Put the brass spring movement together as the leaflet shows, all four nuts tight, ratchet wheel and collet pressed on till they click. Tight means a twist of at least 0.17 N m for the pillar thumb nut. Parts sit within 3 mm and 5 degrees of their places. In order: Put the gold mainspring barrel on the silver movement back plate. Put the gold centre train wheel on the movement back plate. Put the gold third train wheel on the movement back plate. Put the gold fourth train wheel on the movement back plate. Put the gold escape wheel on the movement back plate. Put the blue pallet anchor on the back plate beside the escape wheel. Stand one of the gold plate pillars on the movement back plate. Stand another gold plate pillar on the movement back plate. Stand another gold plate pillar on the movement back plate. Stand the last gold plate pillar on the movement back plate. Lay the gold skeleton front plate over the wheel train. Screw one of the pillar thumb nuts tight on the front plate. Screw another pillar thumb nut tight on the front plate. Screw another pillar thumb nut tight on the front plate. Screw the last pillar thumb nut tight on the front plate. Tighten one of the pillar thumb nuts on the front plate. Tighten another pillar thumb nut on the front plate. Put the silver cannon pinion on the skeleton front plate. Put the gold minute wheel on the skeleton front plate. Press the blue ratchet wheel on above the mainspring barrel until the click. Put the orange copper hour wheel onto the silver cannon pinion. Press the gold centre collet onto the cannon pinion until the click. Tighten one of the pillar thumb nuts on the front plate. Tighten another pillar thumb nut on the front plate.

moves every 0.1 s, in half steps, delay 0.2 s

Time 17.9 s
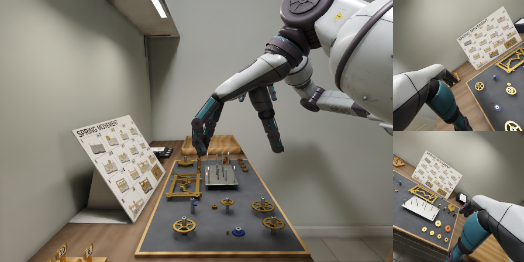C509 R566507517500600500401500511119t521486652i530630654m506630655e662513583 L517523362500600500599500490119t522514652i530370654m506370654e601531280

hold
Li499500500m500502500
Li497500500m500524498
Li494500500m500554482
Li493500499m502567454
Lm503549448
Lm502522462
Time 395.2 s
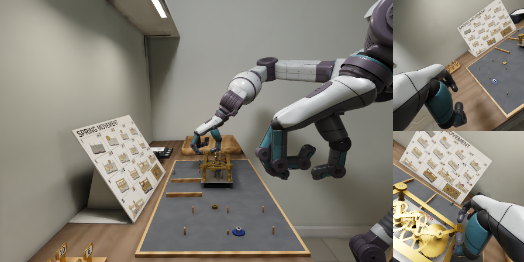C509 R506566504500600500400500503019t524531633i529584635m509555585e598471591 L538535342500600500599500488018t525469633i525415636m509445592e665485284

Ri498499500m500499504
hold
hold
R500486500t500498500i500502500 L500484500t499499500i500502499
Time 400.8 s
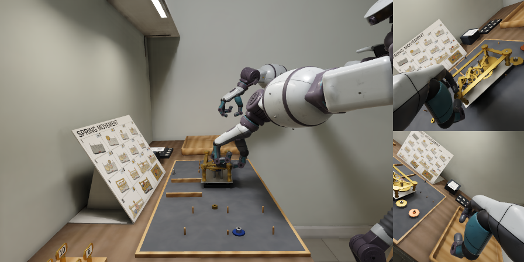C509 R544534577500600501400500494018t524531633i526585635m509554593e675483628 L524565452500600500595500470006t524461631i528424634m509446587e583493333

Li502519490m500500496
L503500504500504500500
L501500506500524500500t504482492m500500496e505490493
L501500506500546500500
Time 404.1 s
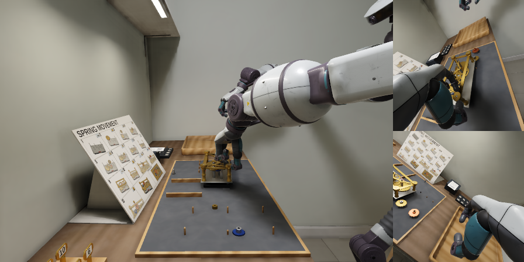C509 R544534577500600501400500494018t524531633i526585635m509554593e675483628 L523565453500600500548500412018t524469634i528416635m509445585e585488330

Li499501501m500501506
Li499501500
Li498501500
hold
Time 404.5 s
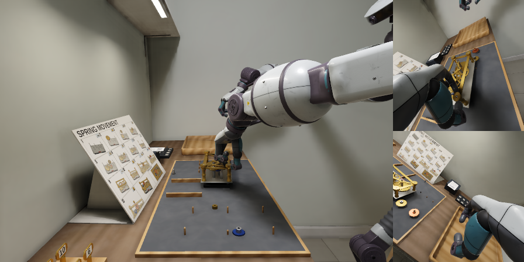C509 R544534577500600501400500494018t524531633i526585635m509554593e675483628 L523565453500600500548500412016t524467633i526417635m509445592e585488330

hold
Lt500498500i500503500
L498502500t500496500i501505500
hold
Lt500497500i501505500
Lt499502500i500504500
Lt500495498i501506498m500500499
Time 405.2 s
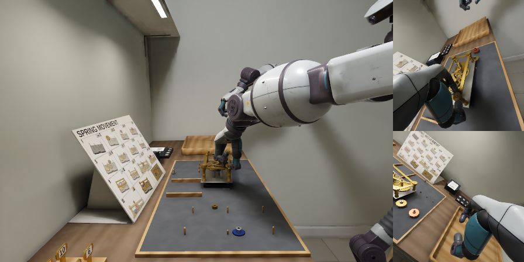C509 R544534577500600501400500494018t524531633i526585635m509554593e675483628 L523565453500600500548500412010t524464633i527422635m509446593e585488330

Lt501486494i502513493m500501496
Lt503479490i504518489
Li503517490m500500496
Lt503480491i504519491m500500496
Li503519491m500500496
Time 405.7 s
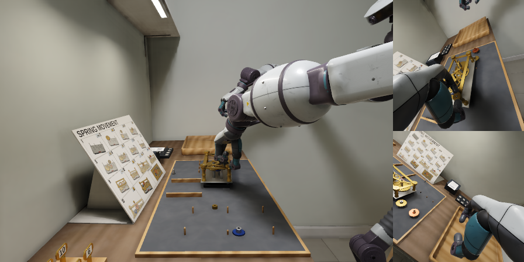C509 R544534577500600501400500494018t524531633i526585635m509554593e675483628 L523565453500600500548500412006t524462632i527424634m509446589e585488330

Lm500500496
L498498500498504500500m500500496
L494500497498522500500
L492500497500540500500t505480491m500500496
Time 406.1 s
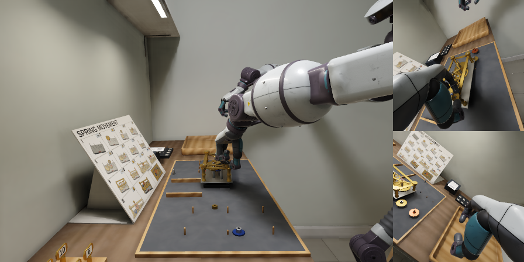C509 R545534577500600501400500494018t524531633i526585635m509554593e675483628 L524565453500600500546500411006t522462632i527425634m509446584e585488330

L492500497502530500500
hold
Lm500498498
hold
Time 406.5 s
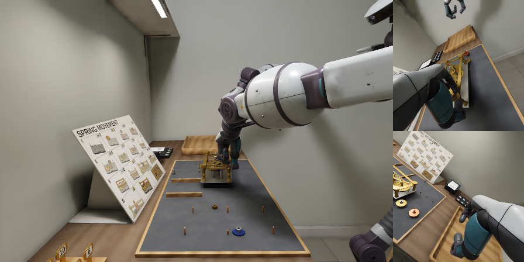C509 R544534577500600501400500494018t524531633i526585635m509554593e675483628 L524565453499600500528500404006t526462632i527425634m509446580e584490331

Lt501485493i502514493m500499499
Lt500495498i501505498m500501501
Lt500501500i501500500m500502501
Li501500500
Lt500501500i500500499
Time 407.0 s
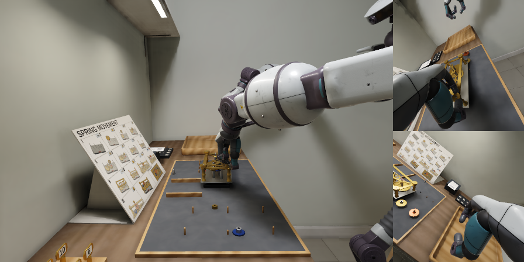C509 R544534577500600501400500494018t524531633i526585635m509554593e675483628 L524565453500600500528500404008t526463633i527424635m509445579e584490331

Li499500500
Lt499503500i499498500
Lt499505501i499494500m500500504
Lt498505501i499493500m500500507
Lt499502500i499494500m500499509
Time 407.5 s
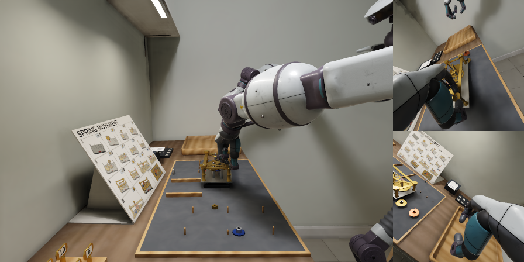C509 R544534577500600501400500494018t524531633i526585635m509554593e675483628 L523565453500600500529500404011t526466633i527422635m509446579e584490331

Lt499499500i499496501m500500508
Lm500500506
Lt499498500
Lm500499502
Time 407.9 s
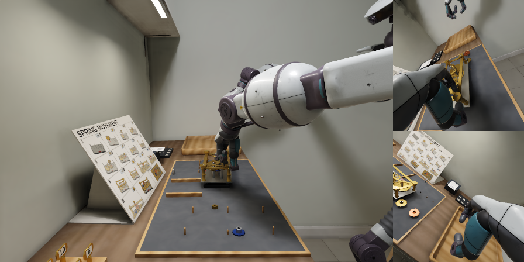C509 R544534577500600501400500494018t524531633i526585635m509554593e675483628 L523565453500600500529500404017t525468633i526415635m509446590e584490331

Lt500499500
Li499499501
Li499500501
hold
Lt500496500i500505500
Li501505500
L500502500i501505500
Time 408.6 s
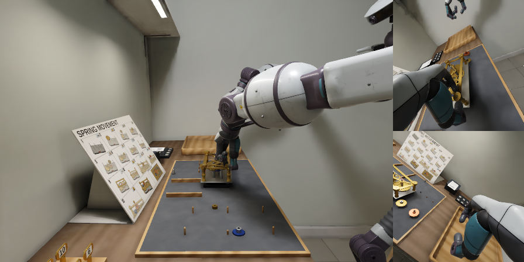C509 R544534577500600501400500494018t524531633i526585635m509554593e675483628 L523565453500600500529500404015t524466633i525416635m509445593e584490331

Lt500503500i501505500
Li500505500
Lt500499499i500503499
Lt501489495i502509495m500500497
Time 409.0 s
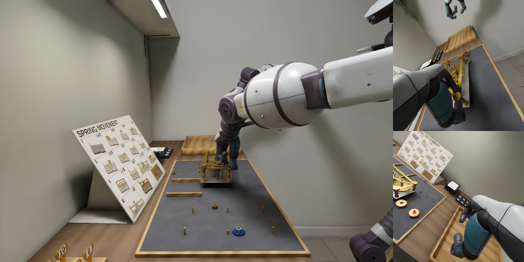C509 R544534577500600501400500494018t524531633i526585635m509554593e675483628 L523565453500600500529500404012t524466634i526422635m509445593e584490331

Lt502481492i503516491m500501496
Lt502480491i503518490
Lt502480492i503519491m500500496
Lm500500496
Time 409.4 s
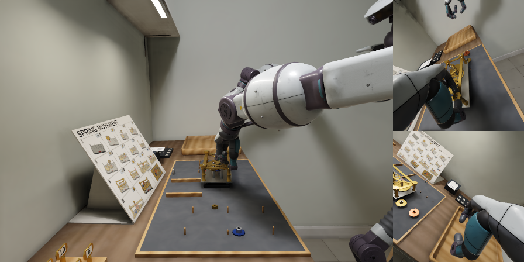C509 R544534577500600501400500494018t524531633i526585635m509554593e675483628 L523565453500600500529500404007t524462632i527424634m509446589e584491331

Lm500500496
L502498500498504500500i504519490m500500496
L502500502500524500500e491506511
L500500502500542500500m500500496
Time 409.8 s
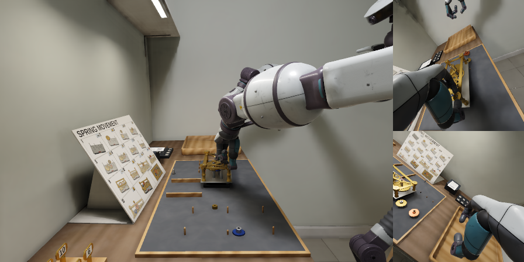C509 R544534577500600501400500494018t524531633i526585635m509554593e675483628 L523565453500600500528500404007t523462632i526424635m509446584e584490331

L500500502500532500500
Lt503481491m500499497
hold
L500500500
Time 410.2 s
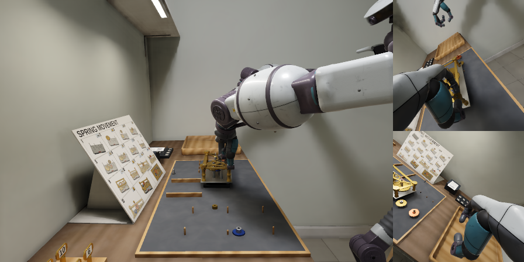C509 R544534577500600501400500494018t524531633i526585635m509554593e675483628 L523565453500600500508500400006t525462632i529425635m509446580e583493334

L500500500500504500500
L500500500500516500500
L500502502500526500500
L500502502500522500500
hold
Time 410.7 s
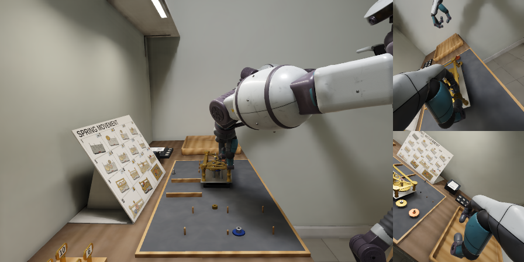C509 R544534577500600501400500494018t524531633i526585635m509554593e675483628 L523565453500600500501500400007t526462632i529424635m509445579e582495335

hold
hold
L502502500500516498500e493504511
L502502502500530498500
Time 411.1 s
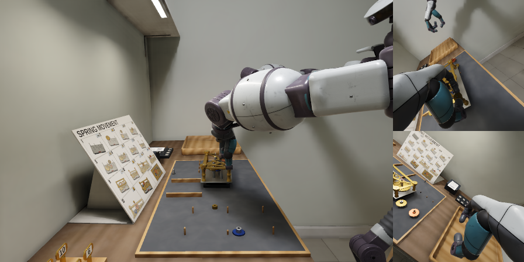C509 R544534577500600501400500494018t524531633i526585635m509554593e675483628 L523565454500600500494500400007t527462632i529424635m509445579e581496336

L500502500500522500500
L496500501500508500500
L496500501500502500500
hold
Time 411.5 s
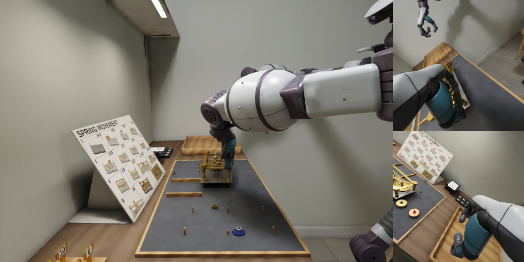C509 R544534577500600501400500494018t524531633i526585635m509554593e675483628 L524565453500600500481500402006t526462632i530425634m509445579e580497338

L496502501500502500500
L496502501500516500500
L496502503500528500500e485504524
L496502503500520500500
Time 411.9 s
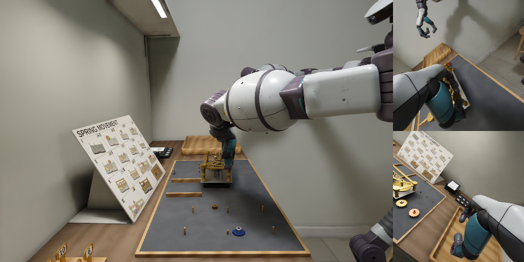C509 R545534577500600501400500494018t524531633i526585635m509554593e675483628 L524565453500600500478500402006t526461632i530425634m509445579e579498340

hold
L496500501500502498500
hold
hold
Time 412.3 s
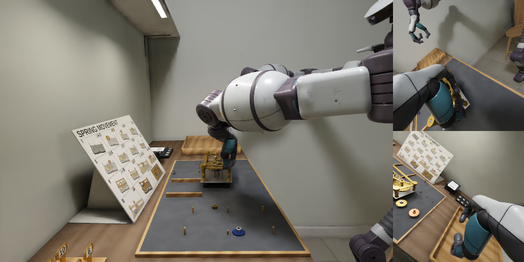C509 R544534577500600501400500494018t524531633i526585635m509554593e675483628 L524565454500600500467500406006t527461632i530425634m509445579e578498342

L498502502500516500500
L498502502500528500500
L496500503500522500500
hold
